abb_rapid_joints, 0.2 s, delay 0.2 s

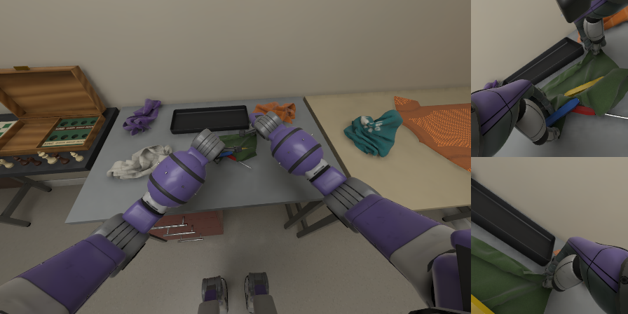R joints 55 20 -39 81 5 -56 40, 631 -124 832, 21 0 -98, 98 0 21, 0, tips 14 39 125, 22 49 125, 4 50 125, -13 47 122. L joints 48 13 -44 97 -1 -83 51, 515 39 824, 0 0 -100, -99 -11 0, 24, tips 15 -27 124, 23 -66 125, 7 -66 125, -10 -40 66. Torso joints 465. Base. Head -5 55. Camera 142 -6 1342, 57 -5 -82, -9 -100 0
T_ROB_R: MoveAbsJ [54.8,19.7,-39.2,80.6,5.2,-55.7,40.3], vmax, fine, tool0;
T_ROB_R: g_MoveTo 0.0;
T_ROB_R: Set_thumb [14.3,39.3,125.4];
T_ROB_R: Set_index [21.6,49.2,125.3];
T_ROB_R: Set_middle [4.4,50.0,125.2];
T_ROB_R: Set_ring [-12.9,46.8,122.1];
T_ROB_L: MoveAbsJ [47.5,12.6,-44.0,97.0,-1.5,-82.9,50.6], vmax, fine, tool0;
T_ROB_L: g_MoveTo 23.6;
T_ROB_L: Set_thumb [15.2,-27.4,124.2];
T_ROB_L: Set_index [23.3,-66.0,125.0];
T_ROB_L: Set_middle [6.6,-66.1,125.1];
T_ROB_L: Set_ring [-9.8,-40.0,66.0];
Set_torso [465.1];
Set_base [0.0,0.0,0.0];
Set_head [-4.9,54.9];

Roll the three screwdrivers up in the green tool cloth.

T_ROB_R: Set_thumb [18.7,71.3,110.6];
T_ROB_R: Set_index [18.9,31.6,117.0];
T_ROB_R: Set_middle [4.9,41.7,121.1];
T_ROB_R: Set_ring [-12.9,46.7,122.1];
T_ROB_L: g_MoveTo 14.3;
T_ROB_L: Set_thumb [15.2,-32.4,124.2];
T_ROB_L: Set_index [23.3,-62.0,125.0];
T_ROB_L: Set_middle [6.6,-61.1,125.1];
T_ROB_L: Set_ring [-9.8,-40.0,66.1];
